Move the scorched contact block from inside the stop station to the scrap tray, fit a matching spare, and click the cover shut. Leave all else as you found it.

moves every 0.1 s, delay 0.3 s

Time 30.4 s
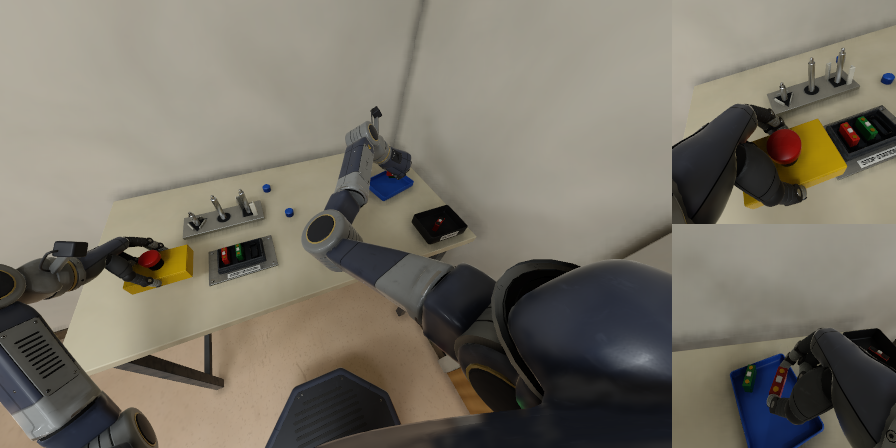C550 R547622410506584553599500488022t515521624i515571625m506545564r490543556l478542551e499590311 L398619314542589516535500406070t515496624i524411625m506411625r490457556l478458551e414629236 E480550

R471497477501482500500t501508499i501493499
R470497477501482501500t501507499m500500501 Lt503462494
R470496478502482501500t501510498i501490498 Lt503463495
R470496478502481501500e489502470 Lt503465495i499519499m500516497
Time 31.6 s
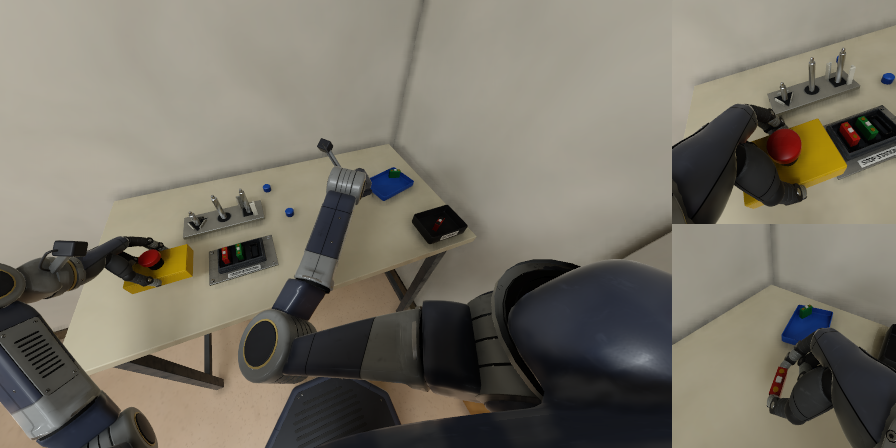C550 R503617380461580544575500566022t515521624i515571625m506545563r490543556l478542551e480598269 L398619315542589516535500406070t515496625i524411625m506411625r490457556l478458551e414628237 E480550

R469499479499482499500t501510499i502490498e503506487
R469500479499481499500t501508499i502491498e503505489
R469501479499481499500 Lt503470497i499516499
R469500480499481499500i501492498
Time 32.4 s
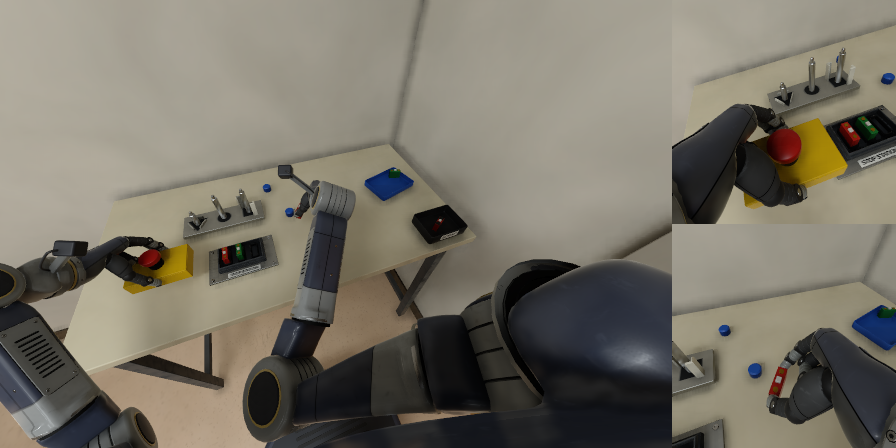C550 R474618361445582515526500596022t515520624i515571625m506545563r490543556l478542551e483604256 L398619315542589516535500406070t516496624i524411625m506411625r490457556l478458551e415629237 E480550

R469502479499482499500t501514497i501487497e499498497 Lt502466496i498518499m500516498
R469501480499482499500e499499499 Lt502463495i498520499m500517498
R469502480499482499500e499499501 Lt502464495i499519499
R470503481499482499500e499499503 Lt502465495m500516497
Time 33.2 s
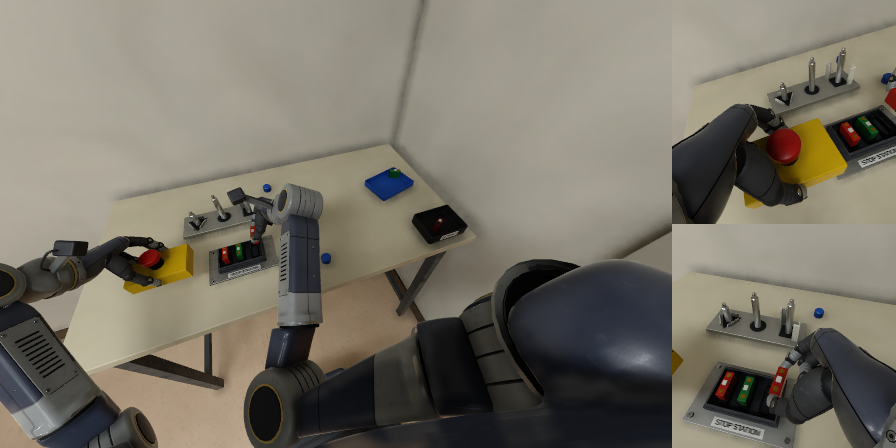C550 R445621341450585483471502596022t515521624i515571625m506545563r490543556l478542551e484605253 L398619315542589516535500406070t515496624i524411625m506411625r490457556l478458551e415629237 E480550

R502510499500500501500
R502504499
Lt501469496i499516499m500514498
hold
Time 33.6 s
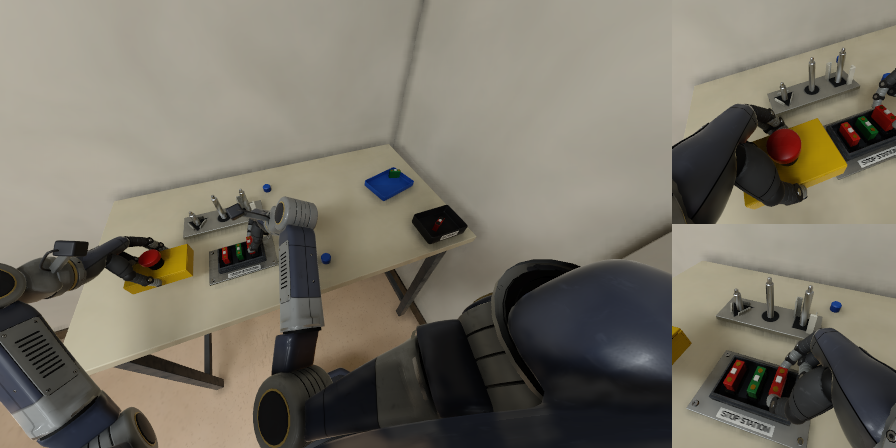C550 R442629339451585480467503594022t515521624i515571625m506545563r490543556l478542551e487608252 L398619315542589516535500406070t516496624i524411625m506411625r490457556l478458551e415629237 E480550

Lt501469497
Lt502470497m500513498
Lt502471498i499515500
R502499500 Lt502472498i499514500m500512499
hold
Lt502470497i499515499m500513498
Lt502465495i499518499m500516497
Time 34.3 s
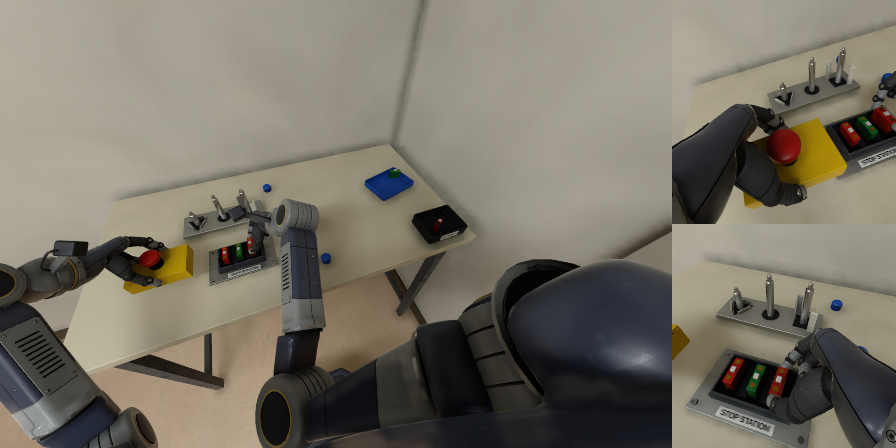C550 R443630339450585480466502594022t515521624i515571625m506545563r490543556l478542551e487609252 L398619315542589516535500406070t515496624i524411625m506411625r490457556l478458551e415629237 E480550

Lt502463495i499519499m500517497
Lt502464495
R502500500500499500500 Lt502465495m499516498
R502500501500498500500 Li499518499
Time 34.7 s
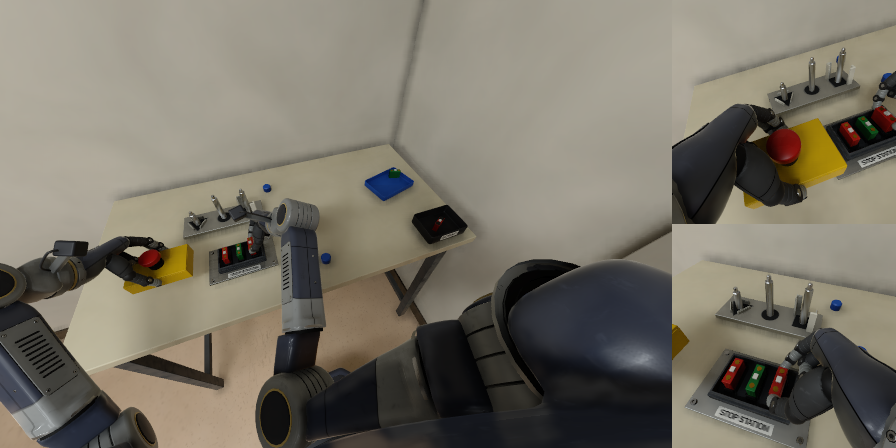C550 R443630340450585480466502594022t515521624i515571625m506545563r490543556l478542551e487609252 L398619315542589516535500406070t515496624i524411625m506411625r490457556l478458551e415629237 E480550

R502500501500498500500
Lt502467496i499517499m500515498
Lt502469496m500514498
Lt502470497i499516500
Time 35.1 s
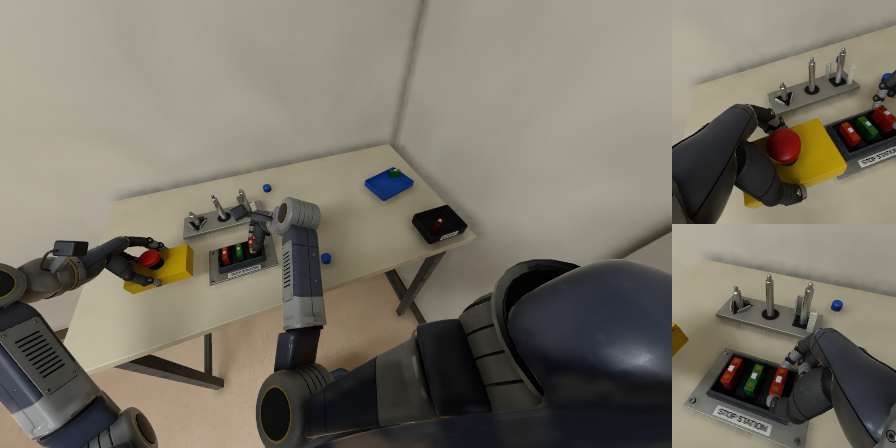C550 R443630340451585479465503594022t515521624i515571625m506545563r490543556l478542551e487609253 L398619315542589516535500406070t515496624i524411625m506411625r490457556l478458551e415629237 E480550

Lt502471497m499513498
R501500499 Li499515499
Rt500513497
R501501499 Lt502470497i499516499
R501502499
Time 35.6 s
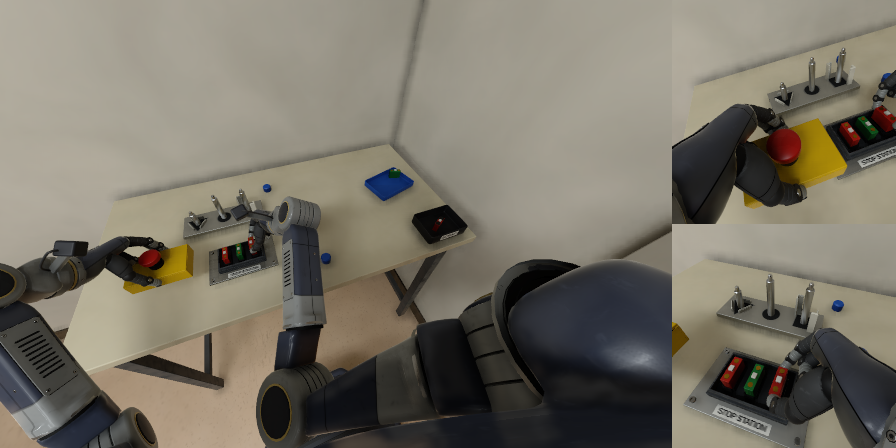C550 R443630340451585479464503593022t515521624i515571625m506545563r490543556l478542551e487609253 L398619315542589516535500406070t515496624i524411625m506411625r490457556l478458551e415629237 E480550

R501502499
R501502500 Lt502472498i499515500
R501502500
Rt500514497i502486497
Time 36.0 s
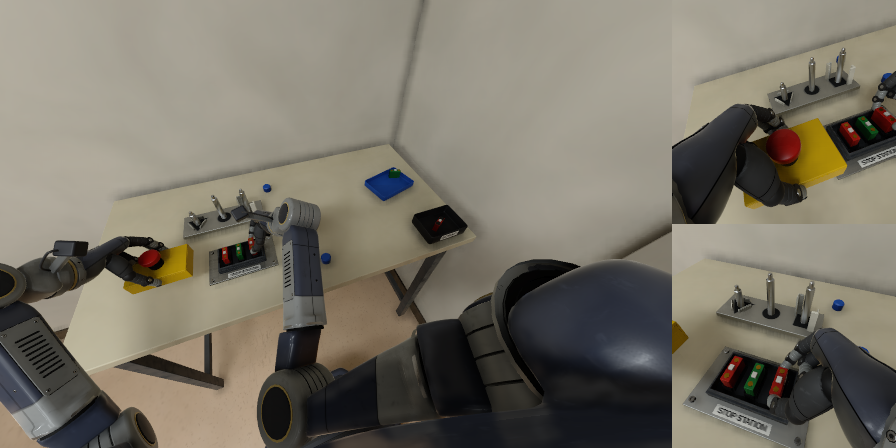C550 R443631340451585479464503593022t514521624i515571625m506545563r490543556l478542551e487609253 L398619315542589516535500406070t515496624i524411625m506411625r490457556l478458551e415629237 E480550

R502499499 Lt502470497
Rt501514497 Lt502466496i499517499m500515498
Lt503463495i499519499m500516498
R501501499
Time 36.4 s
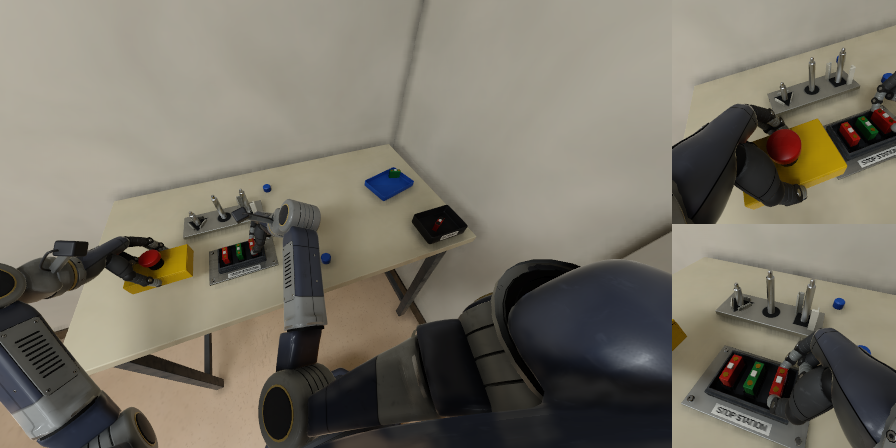C550 R443632340451585479464503593022t514521624i515571625m506545563r490543556l478542551e488610253 L398619315542589516535500406070t515496624i524411625m506411625r490457556l478458551e415629237 E480550

R501503499 Lt503464495
R501504500 Li498518499
R501503500 Lt502465496m500515498
Lt502467496
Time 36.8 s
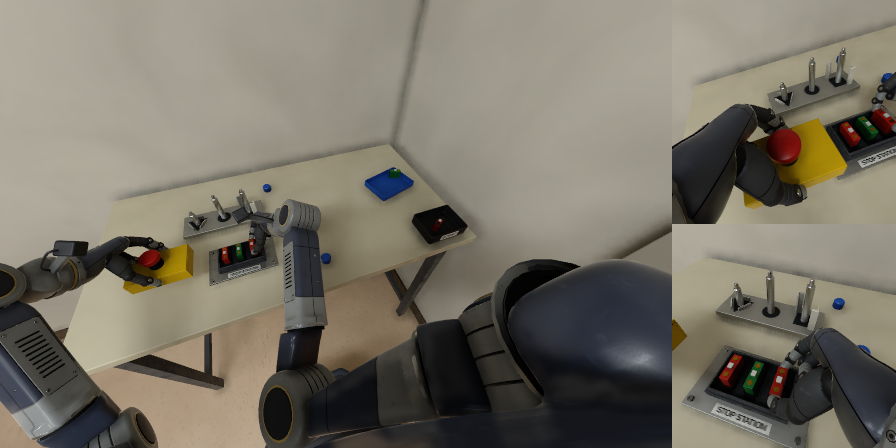C550 R443632340451585479464503593022t514521624i515571625m506545563r490543556l478542551e488610253 L398619315542589516535500406070t515496624i524411625m506411625r490457556l478458551e415629237 E480550

Lt502468496i499517499m500514498
hold
hold
Rt501507499i501494499 Lt502469496i499516499
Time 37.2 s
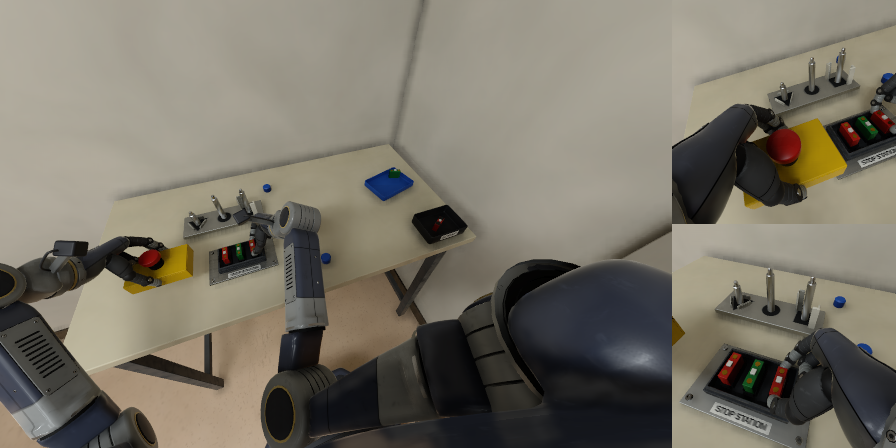C549 R443633340451585479464502593022t514521624i515570625m506545563r490543556l478542551e488610253 L398619315542589516535500406070t515496624i524411625m506411625r490457556l478458551e415629237 E480550

Rt500501500i500500501 Lt502470497
Rt500499500i500502500 Lm500513498
R501498499t500497500i500503500
R501494499t500496500i500503500 Lt502471498i499515500
R501488500t500492500i500508500m500499503r500499502l500499501 Lt502472498m500512499
R501482500m500499506r500498504l500500503
R503478499t501496500i500506500m500500507r500499503l500499504e491489503 L503499500t502468496i499516499m500514498
R512474499500502501500m500500506r500499506e491489502 L511499505t502464495i499519499m500516498
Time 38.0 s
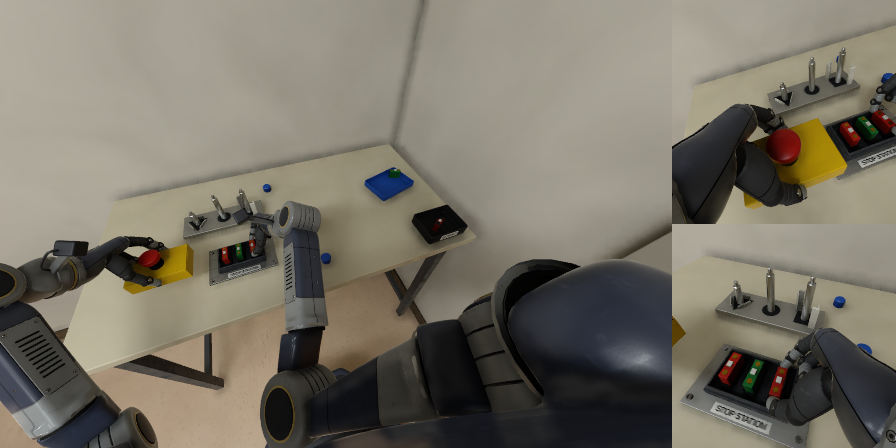C550 R443632340451585479464503593026t514518624i515574625m506545563r490543556l478542551e488610253 L398619315542589516535500406070t515496624i524411625m506411625r490457556l478458551e415629237 E480550

R523473499500503502500m500500506r500499505l501498505e494493502 L522500512t502462494i499520499m500517497
R535478498500504502500l501498503e498498502 L533500519t502463495
R543484498500505503500r500500502l501499503e501501502 L541500523t502464495i499519499
R544488497500506503500m500500501r500500502e502502503 L544501524499500501500t503465495i499518499m499516498
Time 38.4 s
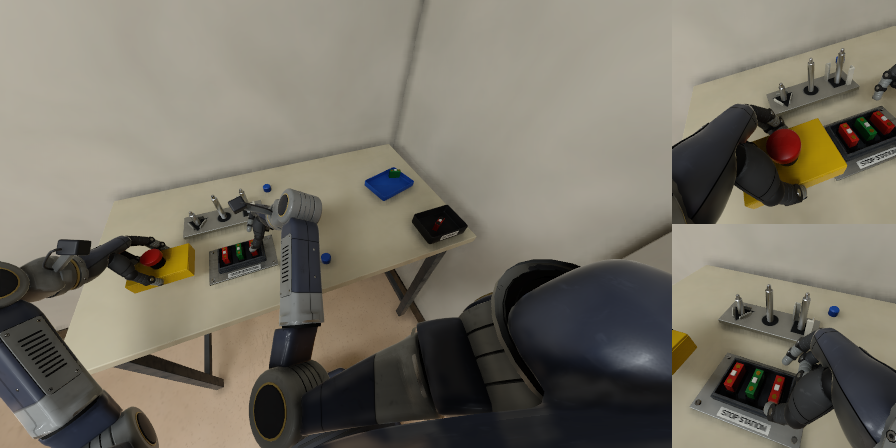C549 R445623340450584480466502594036t515512624i515581626m506544570r490541560l478541555e485606254 L400619316543589516535500406070t515496624i524411625m506411625r490457556l478458551e415629237 E480550

R542489497500506502500l500500502e501502506 L544501524t503466496m499515498
R534491497500504502500l500500501e500501508 L543502525t503467496i498517499
R526493498500503502500 L540505523t502468496
R515496499 L527513514m500514498
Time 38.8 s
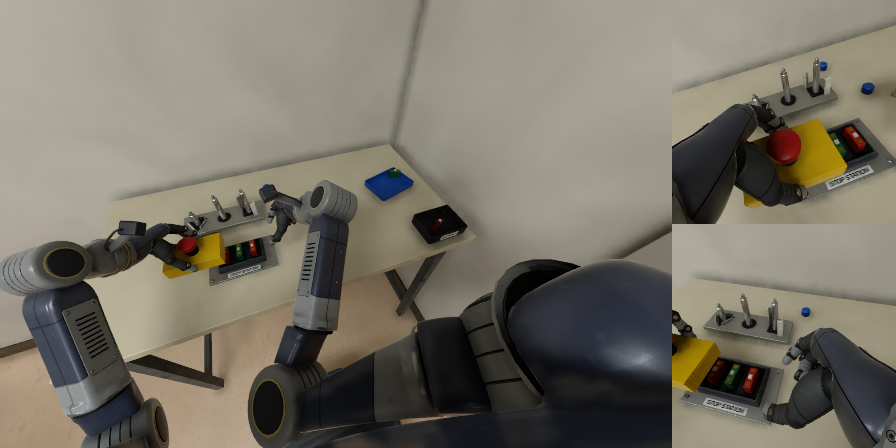C550 R462615339445582484473501596036t515512624i515581626m506544574r490540565l479539559e485606254 L416620326542590515535499406070t515496624i524411625m506411625r490457556l478458551e418629241 E480550

L513520505
L504518501
L501513499
L500507499
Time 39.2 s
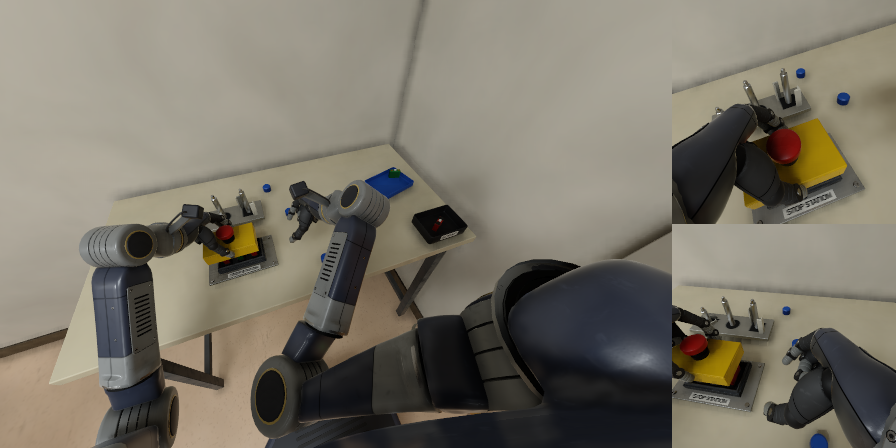C550 R473612339443581487478500598036t515512624i515581626m506543574r490540566l479539560e485607257 L432623335542590514535499406070t515496624i524411625m506411625r490457556l478458551e421629245 E480550

Lt502469496i499516499
hold
hold
L501499500t502470497m500513498
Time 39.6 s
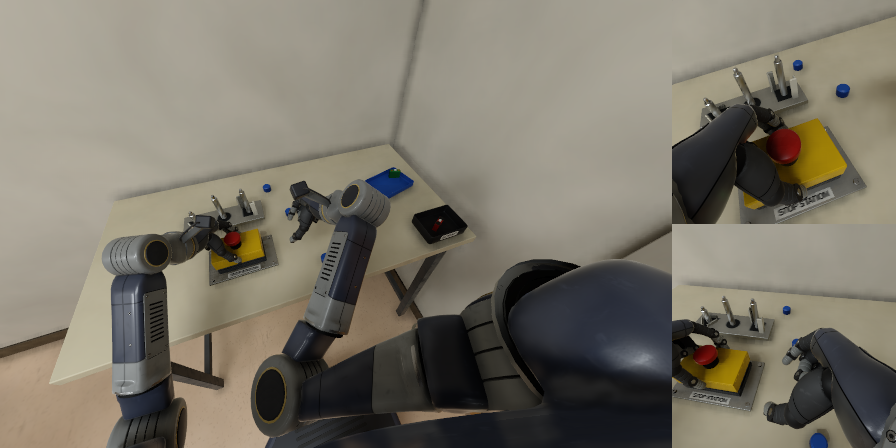C550 R473612339443581487478500598036t515512624i515581626m506543574r490540566l479539560e485607257 L433629336542590515535499406070t515496624i524411625m506411625r490457556l478458551e425632242 E480550

L501500500t501471498i499515500
L501502499t501473498m500512499
L501504499i500514500
L501505499t502471498i499515500
L501506499t502468496i499516499m500514498
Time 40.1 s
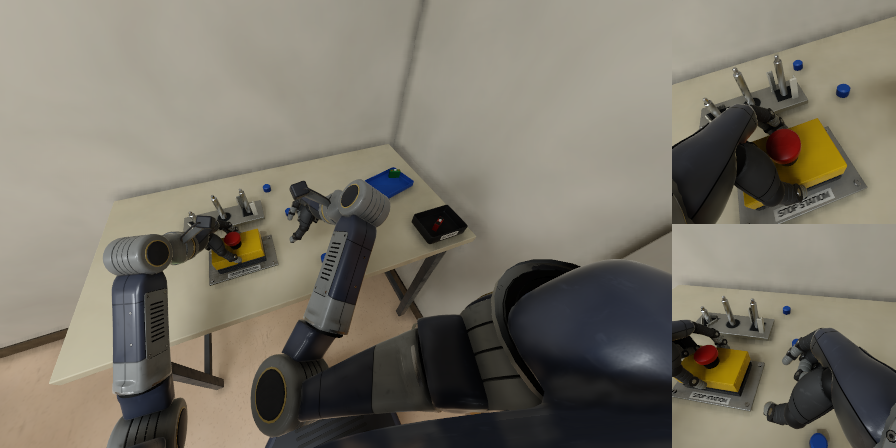C550 R473612339443581487478500598036t515512624i515581626m506543574r490540566l479539560e485607257 L433630336542590515535499406070t515496624i524411625m506411625r490457556l478458551e425632242 E480550

L501506499t502466496i499518499m499516498
L501506499t502463495i499520499m499517498
L501506500t502464495m499517497
Li498519499
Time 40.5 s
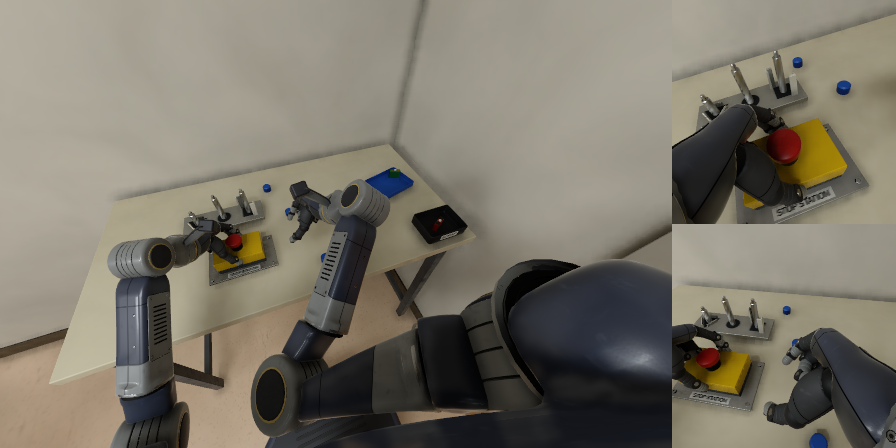C549 R473612339443581487478500598036t515512624i515581626m506543574r490540566l479539560e485607257 L433632336542590515535499406070t515496624i524411625m506411625r490457556l478458551e426632241 E480550

L501503499
L501500499t502465495i498518499m499515498
R501499500 L501498499
L501496499t502467496i499517499
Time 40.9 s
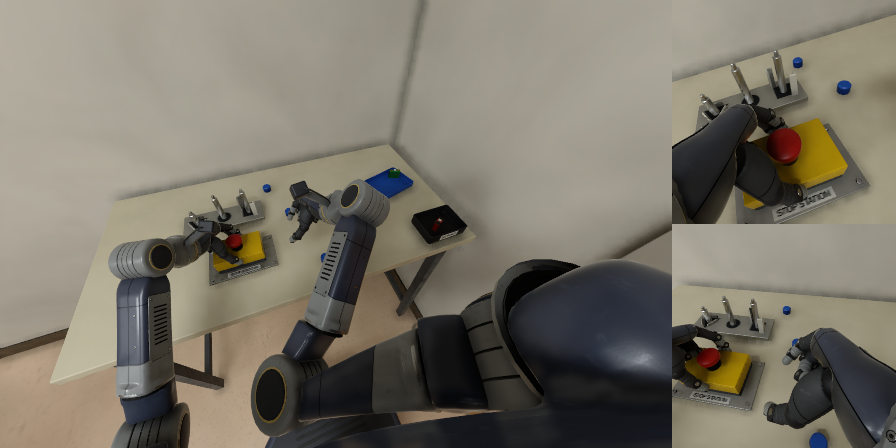C549 R473612339443581487478500598036t515512624i515581626m506543574r490540566l479539560e485607257 L433632336542589516535500406070t516496624i524411625m506411625r490457556l478458551e426633241 E480550

L501496499
Lt502469496i499516499m500514498
Lt502470497
hold
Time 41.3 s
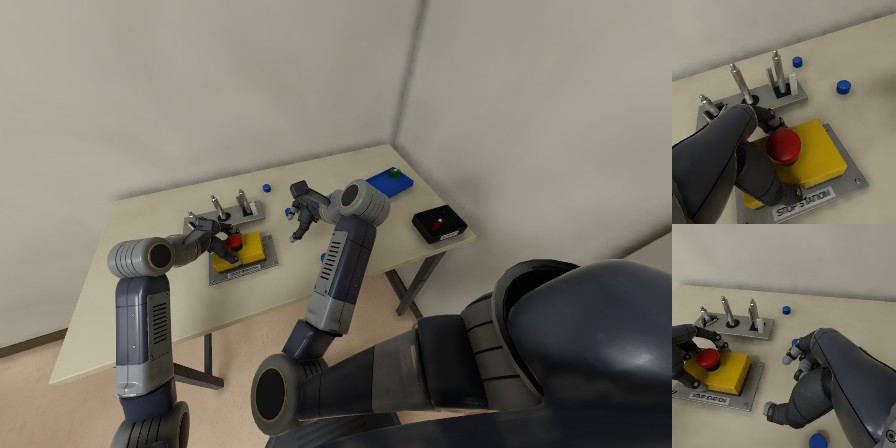C550 R473612339443581487478500598036t515512624i515581626m506543574r490540566l479539560e485606257 L433632336542590515535499406070t515496624i524411625m506411625r490457556l478458551e426632241 E480550

Lt502477499i499512500m500510499
L500498499t501492500i500504500m500504500
L500499499t500501500i500499500m500499500
Lt500502500i500498500m500498500
L500497499t500503500i500497500m500497500
L500493499t500503500i500496500m500496500
L501488499t500510500i500489500m500489500r500502504l501502503
L501481499t501513499i500489500m500486500l501503504e487493511
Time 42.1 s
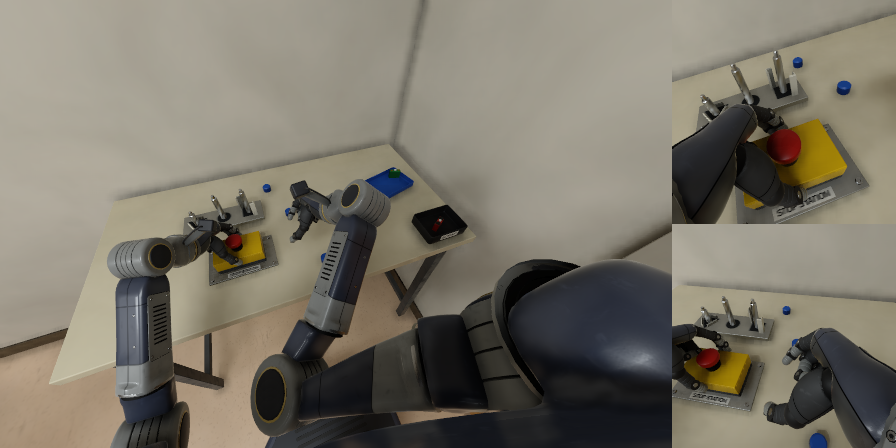C550 R473612339443581487478500598036t515512624i515581626m506543574r490540566l479539560e485606257 L433632336542590515535499406075t514499624i524409625m506409626r490457556l478458551e426632241 E480550

L499475498r500502507l500501503e484490513
L491470491500499498500i500496499r500500504l501502503
L481468483501497496500r500500504l501502503
L472474475502496495500l501502503
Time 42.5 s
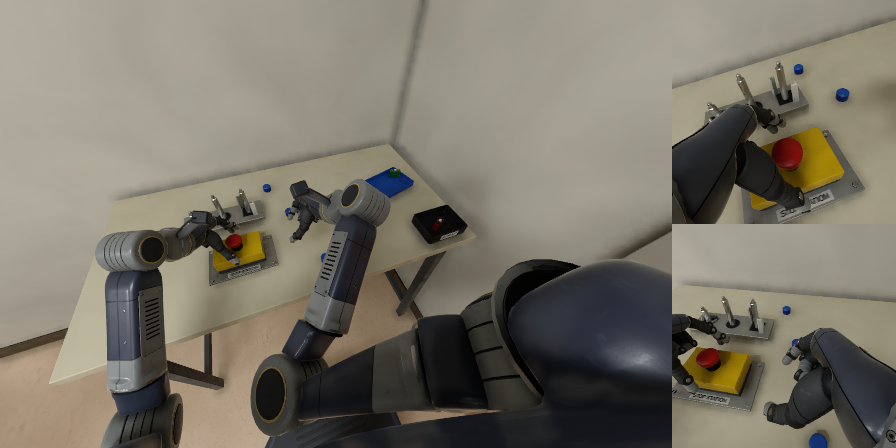C550 R473612339443581487478500598036t515512624i515581626m506543574r490540566l479539560e485606257 L433625336542590515535499406096t515510624i524397625m506396626r490459559l478460554e423630243 E480550

L466481470503495495500r500500502l500500502
L464484469503495494500t500499500r500500502
L465485470503495494500l500499501
L470487474502495495500r500501501
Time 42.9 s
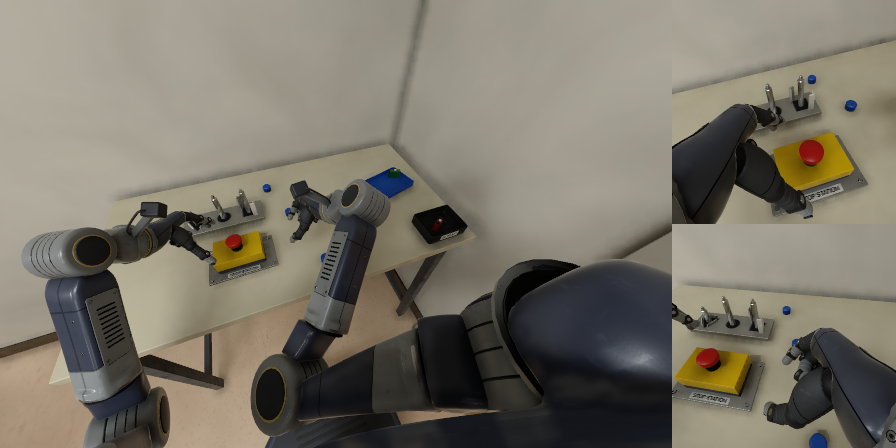C550 R473612339443581487478500598036t515512624i515581626m506543574r490540566l479539560e485606257 L423613327546587520540499408096t516513623i524395624m506393626r490459564l479462557e418628245 E480550

L478491480502497496500l500500501
L489495490l500500501
L498498497
hold
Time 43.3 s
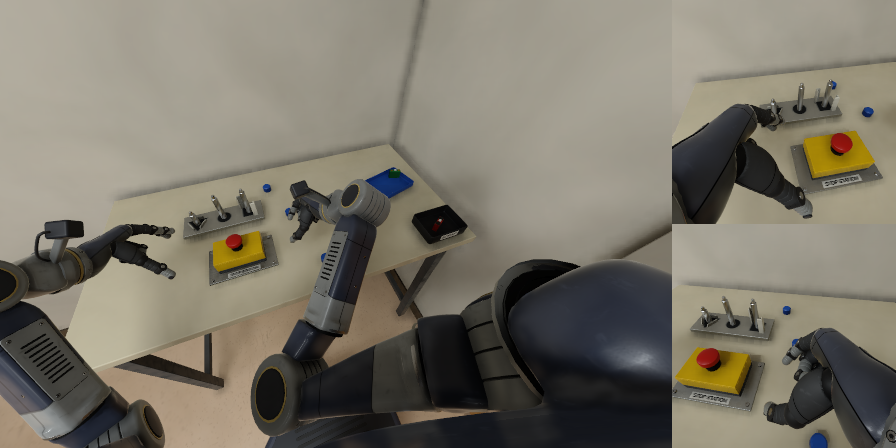C549 R473612339443581487478500598036t515512624i515581626m506543574r490540566l479539560e485606257 L409606315551581527547500412096t515512623i524395624m506393626r490459566l479461559e416629240 E480550

hold
hold
hold
hold
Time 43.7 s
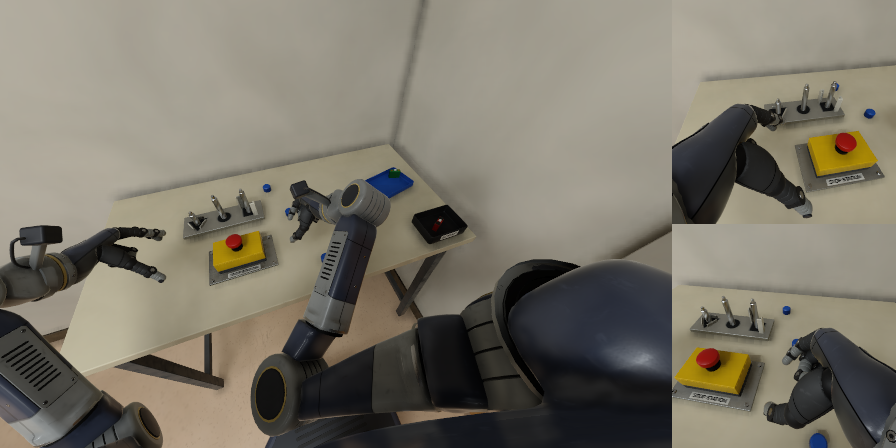C550 R473612339443581487478500598036t515512624i515581626m506543574r490540566l479539560e485606257 L407606314552581528547500412096t515512623i524395624m506393626r490460566l479461559e415629239 E480550

hold
hold
hold
hold
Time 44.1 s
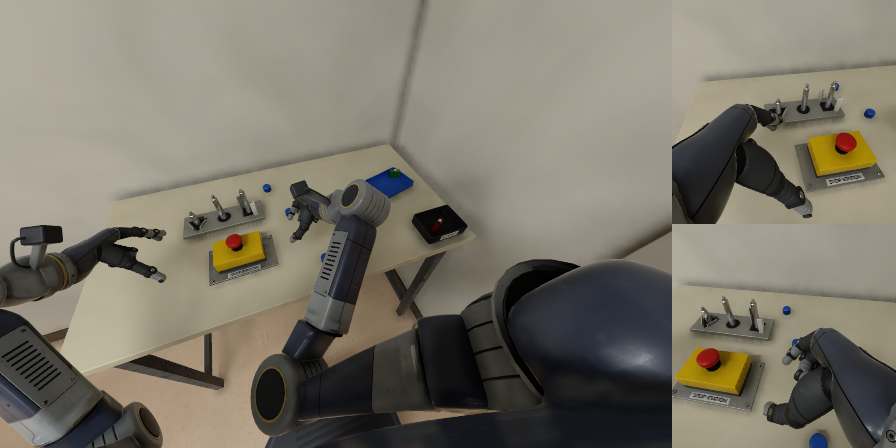C549 R473612339443581487478500598036t515512624i515581626m506543574r490540566l479539560e485606257 L407606314552581528547500412096t515512623i524395624m506393626r490460566l479461559e415629239 E480550

hold
hold
hold
hold
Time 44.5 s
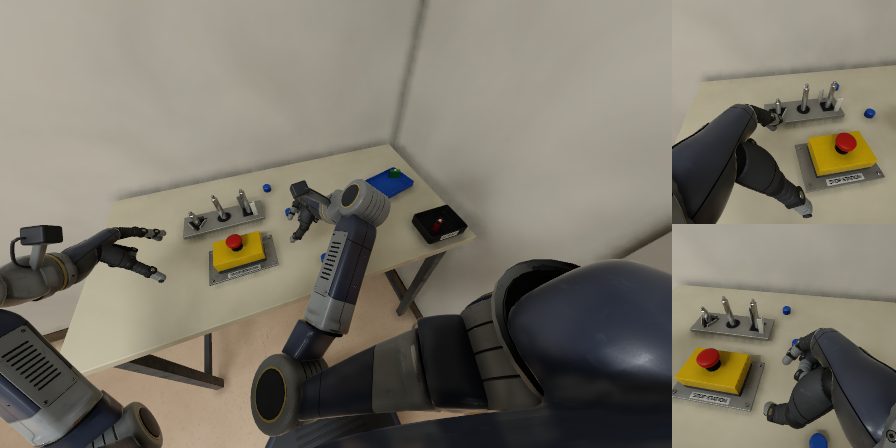C550 R473612339443581487478500598036t515512624i515581626m506543574r490540566l479539560e485606257 L407606314552581528547500412096t515512623i524395624m506393626r490460566l479461559e415629239 E480550

done
